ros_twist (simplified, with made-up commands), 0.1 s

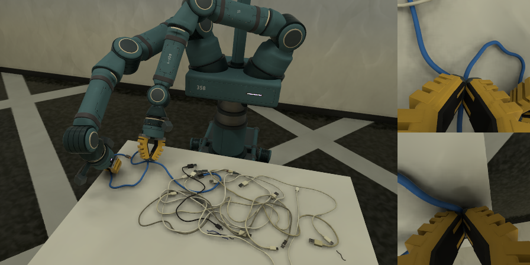R 601 -311 19, -52 6 -85, -11 -99 0, 0. L 554 -203 46, 58 1 -81, 50 -79 35, 0. Camera 1243 102 611, -83 -18 -53, -23 97 3

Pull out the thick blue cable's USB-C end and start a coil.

right_twist: {linear: {x: -0.006, y: 0.001, z: 0.002}, angular: {x: -0.01, y: 0.00, z: -1.04}}
right_gripper: {position: 0.000}
left_twist: {linear: {x: 0.036, y: -0.005, z: -0.001}, angular: {x: -0.16, y: -0.09, z: 0.00}}
left_gripper: {position: 0.000}
